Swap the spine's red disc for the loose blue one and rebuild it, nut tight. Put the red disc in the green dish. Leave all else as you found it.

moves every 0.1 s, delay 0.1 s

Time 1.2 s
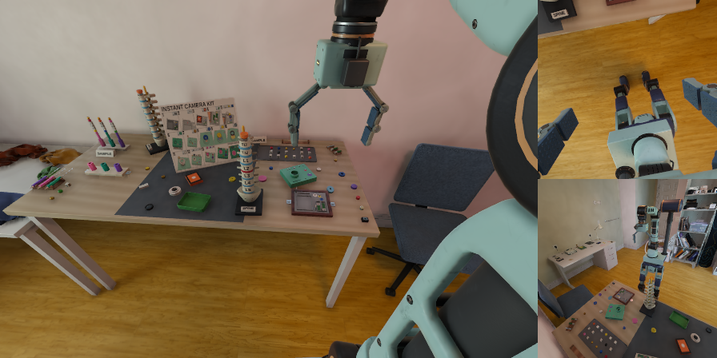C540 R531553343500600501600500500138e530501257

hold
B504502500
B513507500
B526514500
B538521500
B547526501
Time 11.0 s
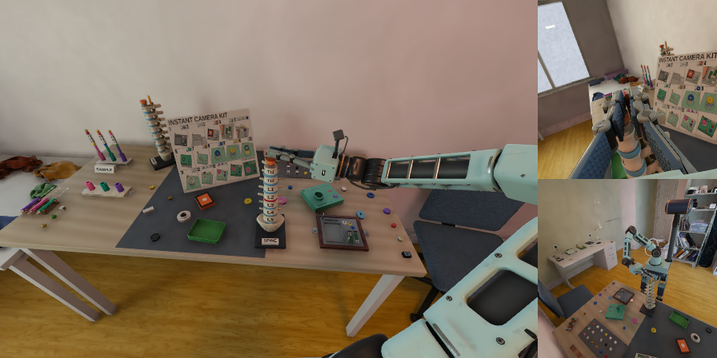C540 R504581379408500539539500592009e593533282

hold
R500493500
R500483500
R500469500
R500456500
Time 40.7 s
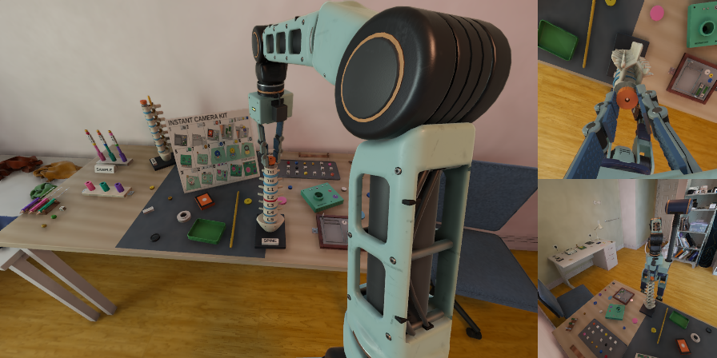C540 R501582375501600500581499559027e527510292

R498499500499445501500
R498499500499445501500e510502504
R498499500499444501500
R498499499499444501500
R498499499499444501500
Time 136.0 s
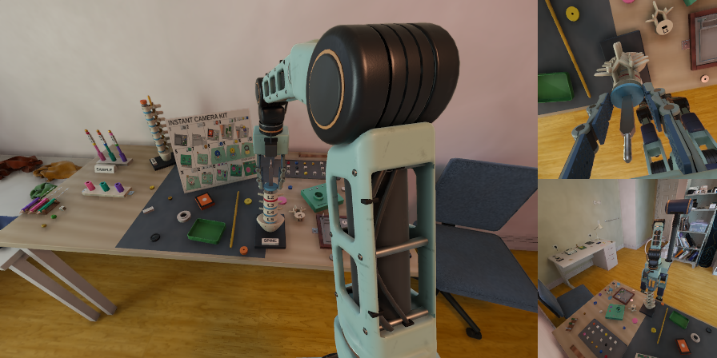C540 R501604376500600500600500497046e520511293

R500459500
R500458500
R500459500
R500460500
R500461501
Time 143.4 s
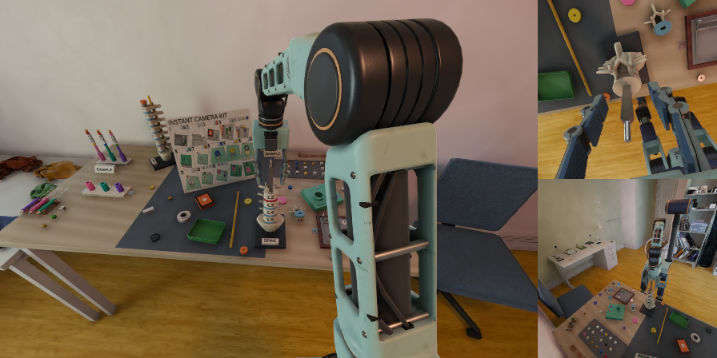C540 R501601376500600500600500497061e519511293

R500515500
R499520500
R499521500
R500516500
R500510500
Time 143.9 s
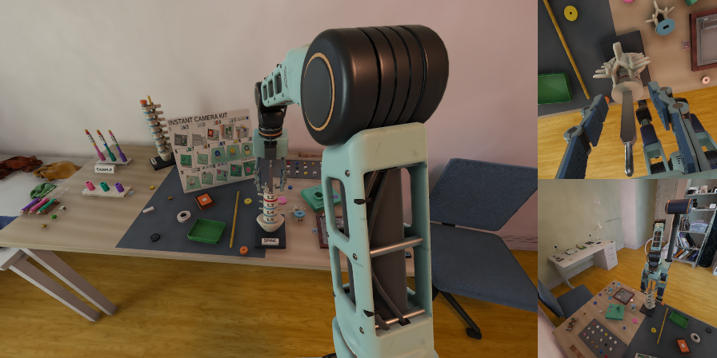C540 R500609376500600500600500497061e519512295

R500505500
hold
hold
R500499500500501500480
hold
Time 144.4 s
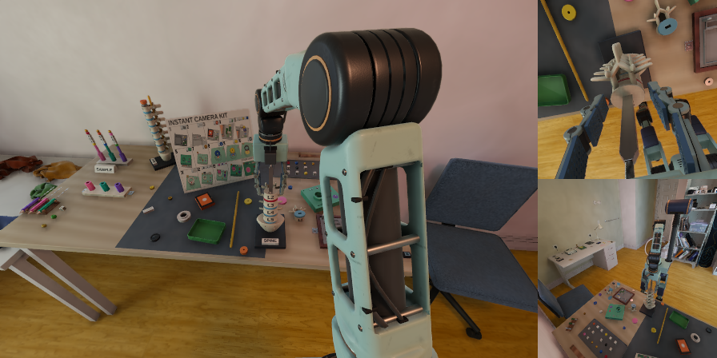C540 R500612376500600500600500497061e519513296

R500500500500500500500
hold
hold
hold
R500499500500500500492
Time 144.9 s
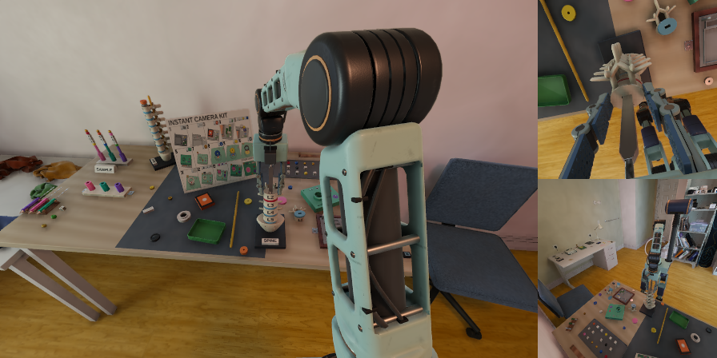C540 R500612376500600500600500496047e519512295

R500492500
R500483500
R500470500
R500460500
R500455501
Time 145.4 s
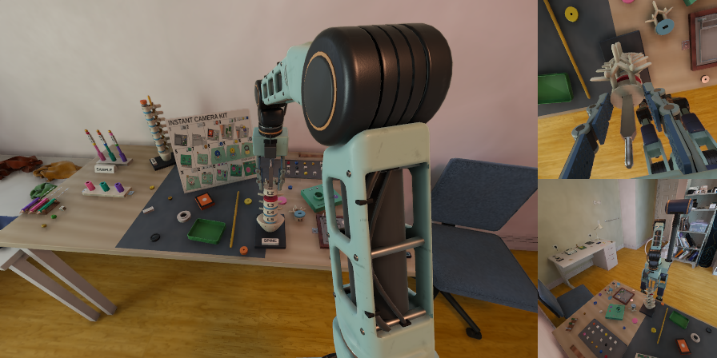C540 R500605376500600500600500496046e519511293

R500455501
R500454500
R500454500
R500454501
R500455501
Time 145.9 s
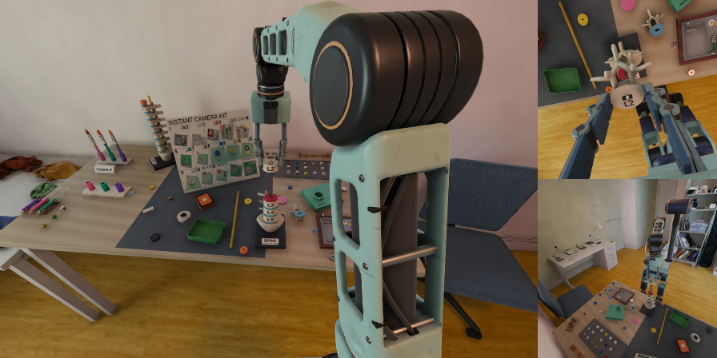C540 R500580376500600500600500496046e520510290

R500459501
R500465500
R499476500
R499486500
R500494500
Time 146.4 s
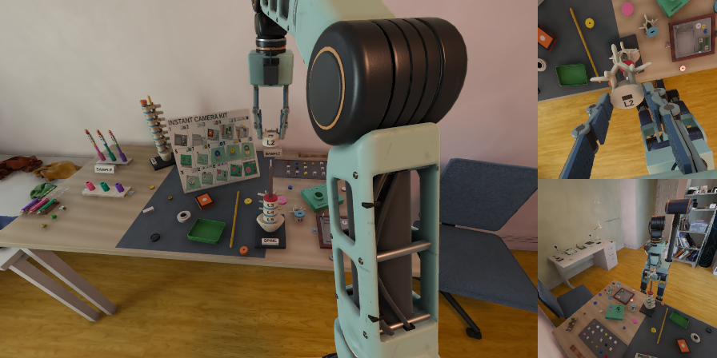C540 R500560376500600500600500496046e520511293

hold
hold
hold
R505506501
R512513500
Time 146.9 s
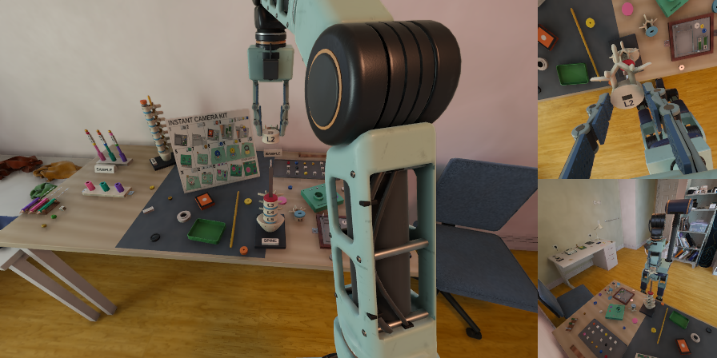C540 R501558376500600500600500496046e520511293

R522524500
R529534499
R532541499
R532545498
R528547497
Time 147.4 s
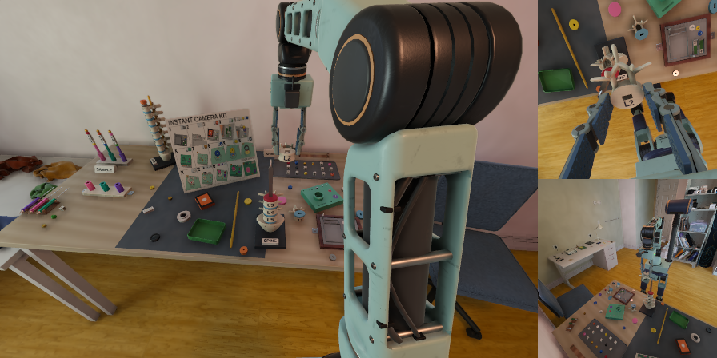C540 R514575375500600500600500496046e524509289

R524549495
R520552493
R516552491
R513552489500501500500
R510553488
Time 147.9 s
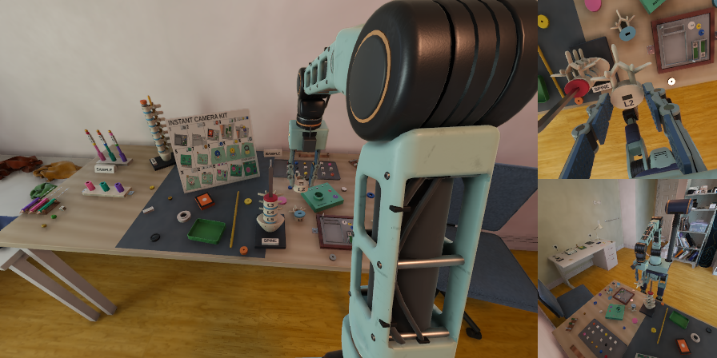C540 R525603372500600500600500496046e527508288

R508554487
R507553486
R506552485
R505553484
R503551485
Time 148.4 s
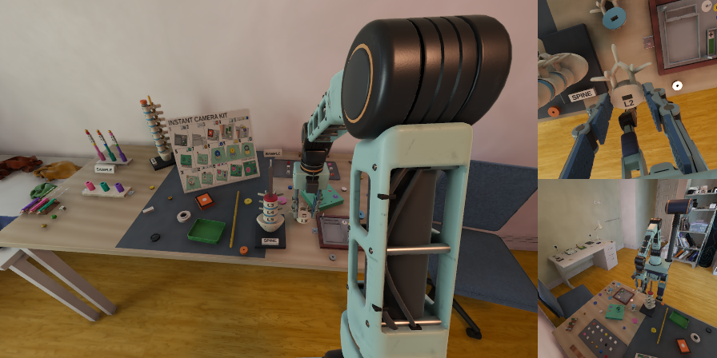C540 R529633364500600500600500495046e528510293

R502550486
R502544489
R502537492
R501530495
R500523498
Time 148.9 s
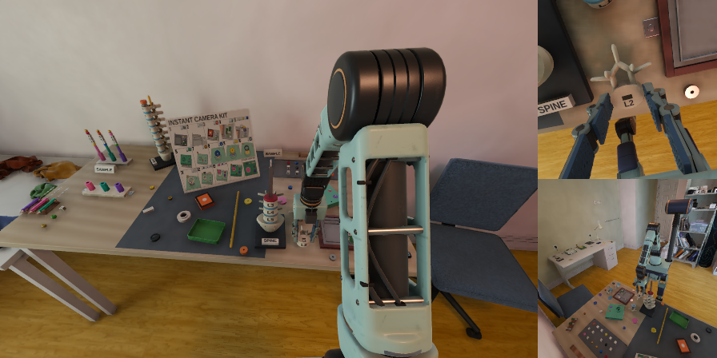C540 R531657358500600500600500495046e528517304

R499515500
R500510500
R500504500
hold
hold
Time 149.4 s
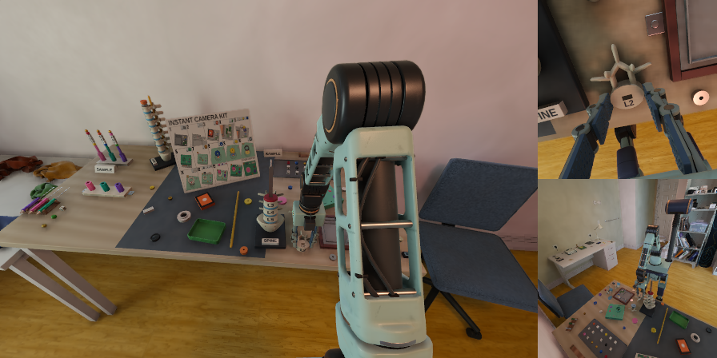C540 R531662358500600500600500495046e528521309

R500501500
R500501500500500500514
hold
R500500500
hold
R500498500
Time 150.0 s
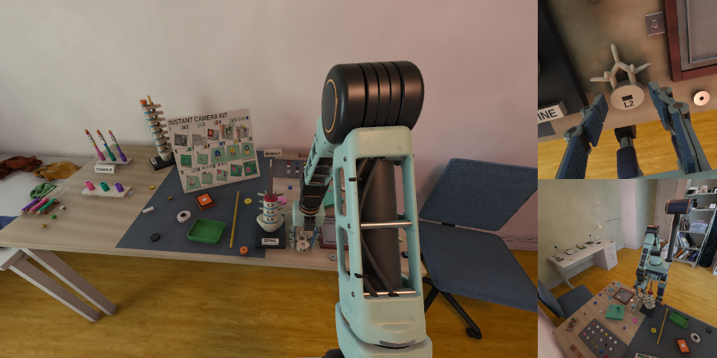C540 R530663358500600500600500495061e527521309

R500493500
R500486500
R497473501501500500500
R493462502
R485457500503500500500
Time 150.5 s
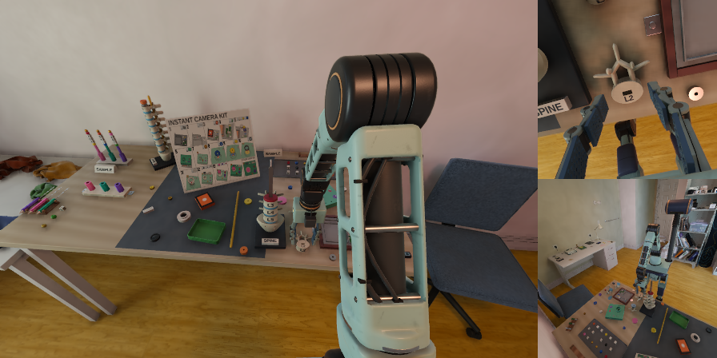C540 R530656358500600500600500495061e527517304

R477457497506500500500
R470460493508500500500
R468463490511500500500
R466464492513499499500
R466464497515499499500
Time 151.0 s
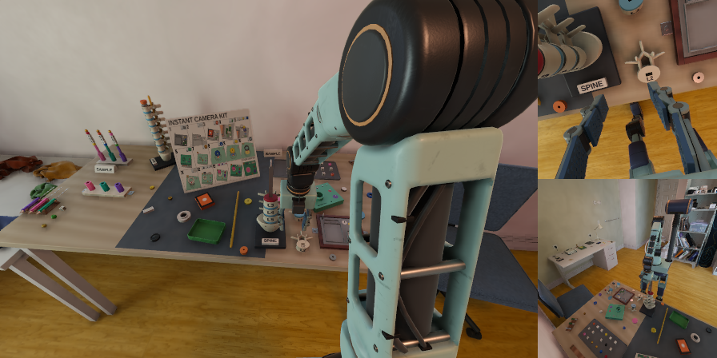C540 R517634356501599513600500495061e524506282

R469465508516500500500
R474467519517500500500
R480470528516499500500
R487476531513499500500
R493482528510500500500
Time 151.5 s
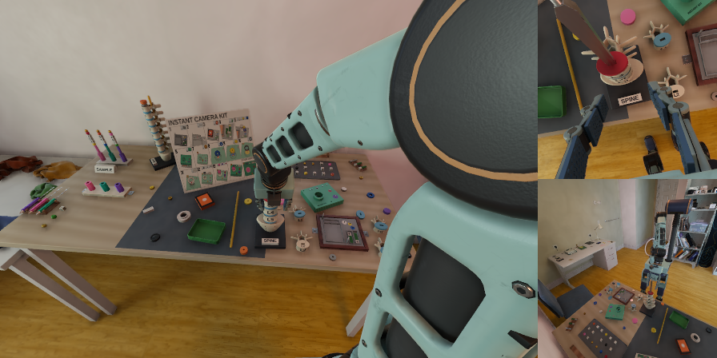C540 R503617361502592540600499496061e525502266

R497489521507500500500
R498497511504500501500
R500505504
hold
hold
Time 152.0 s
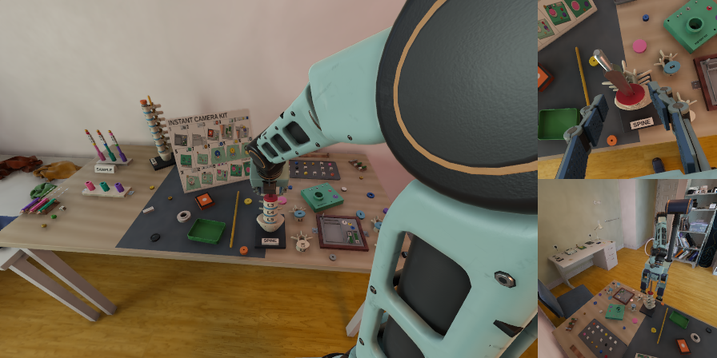C540 R500611371502586552600500496061e524502267

hold
R500505502
R500510505
R500514507
R501514507
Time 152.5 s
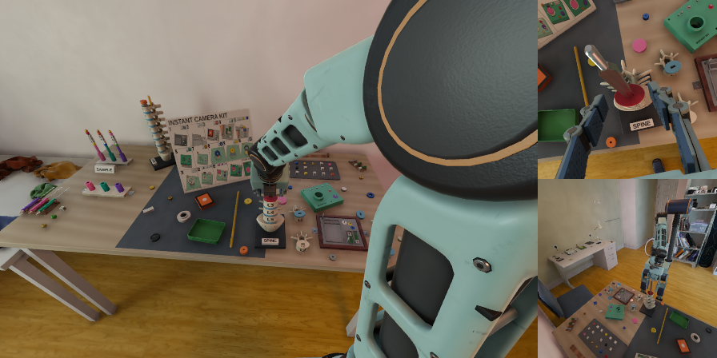C540 R500614372502585552600500496061e523503269

R501510505
R500506504
R500503502
hold
hold
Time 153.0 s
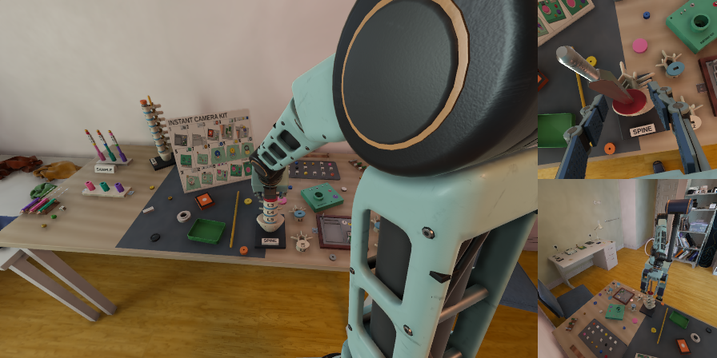C540 R501618375502585552600500496061e521504274

R500500499500500500480
hold
hold
hold
hold
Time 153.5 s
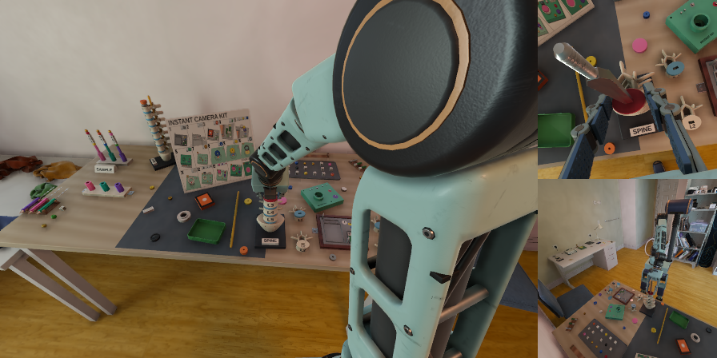C540 R501618375502585552600500496048e521504274

hold
R500499500500500500492
R500493500
R500486500
R500475500
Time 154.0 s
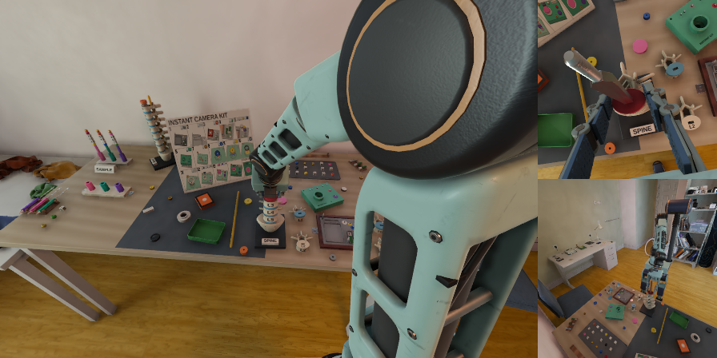C540 R501616375502586552600500496046e521504273

R500465501
R500460500
R500459500
R500458500
R500459500
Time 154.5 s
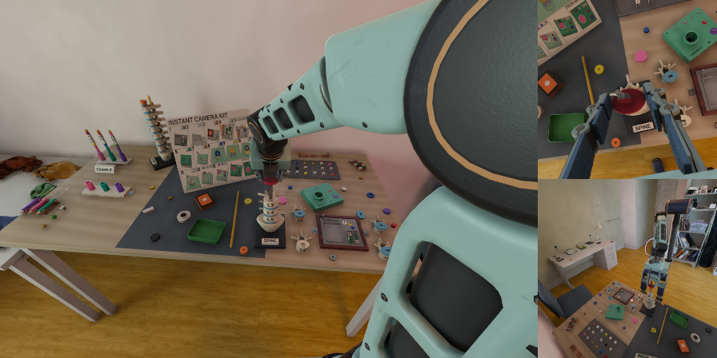C540 R501597375501585552600500496046e526501264

R500459500
R500460500
R500464500
R500471501
R500480501
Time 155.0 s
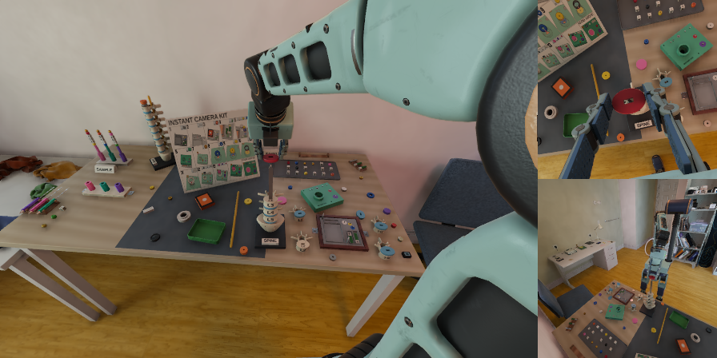C540 R501576374501586552600500496046e529501258

R500488500
R500495500501500499500
hold
hold
R495500504
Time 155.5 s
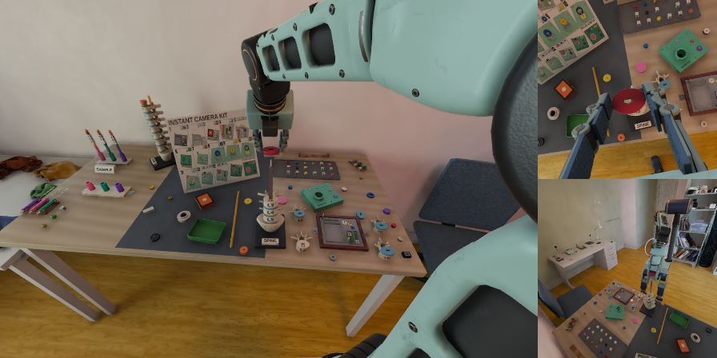C540 R501571375502585552600500496046e529501257

R488501509
R475503516500501500500
R465506520500502500500
R457512519500502500500
R456518515501502500500e475508526
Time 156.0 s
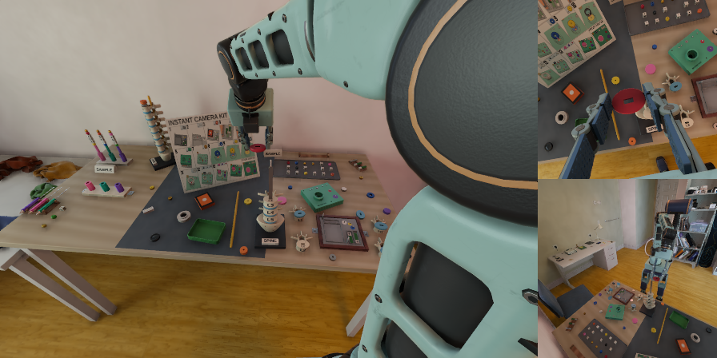C540 R489573382503586552600499494046e524502265

R456524507501502501500
R457528500
R461533493501502500500
R464535488
R466537484500501501500
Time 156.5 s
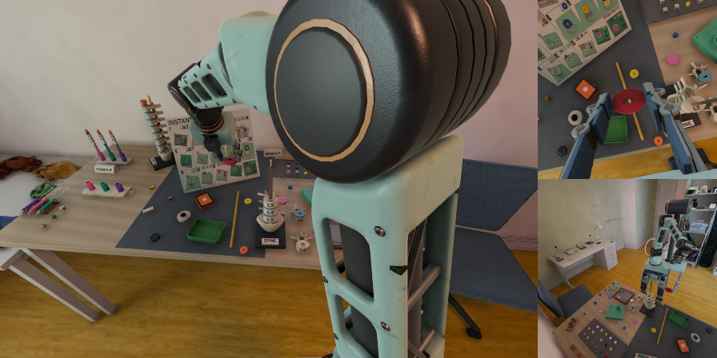C540 R466588383506585552600499490046e512506277

R470538481500501501500
R472538480500502500500
R472538479
R472538479499501500500
R472539479500501501500
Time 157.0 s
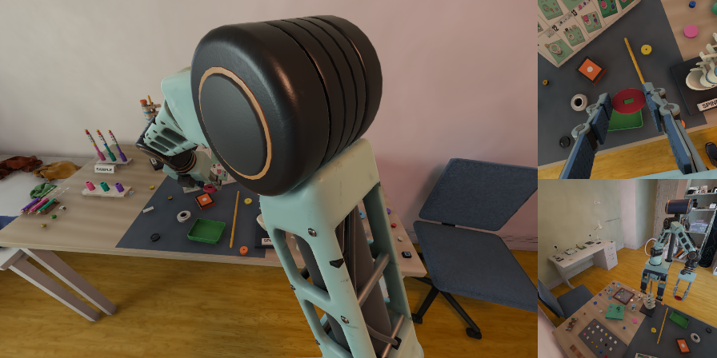C540 R450609373507585552599499487046e501510280

R473537479500501501500
R474536480500501500500
R479530484500501500500
R483523487
R488515491
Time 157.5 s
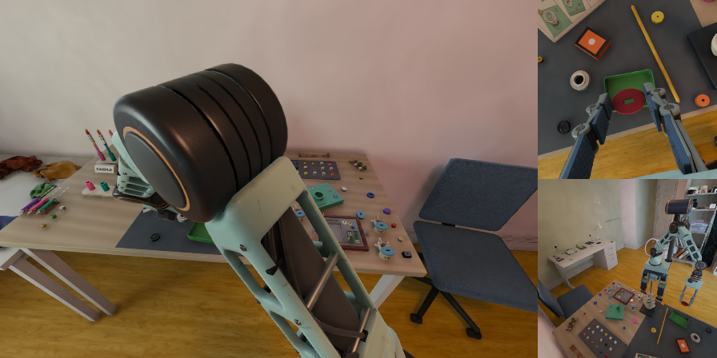C540 R436627364508585552599500485046e487517281

R493509495499501500500
R497505498
hold
hold
hold
R501504503
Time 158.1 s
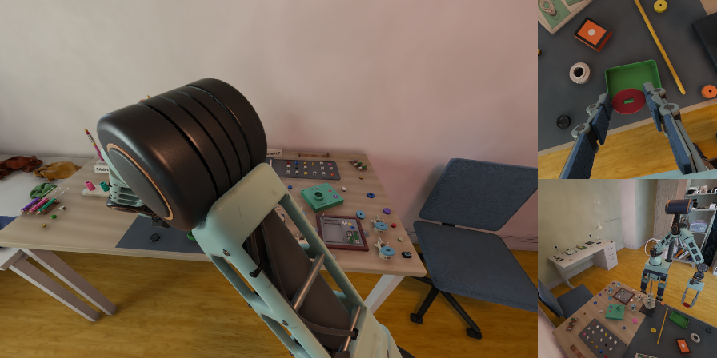C540 R433631362509585551599500484046e483520282

R502511506
R503521513
R505529518
R507535522500501501500
R507537524
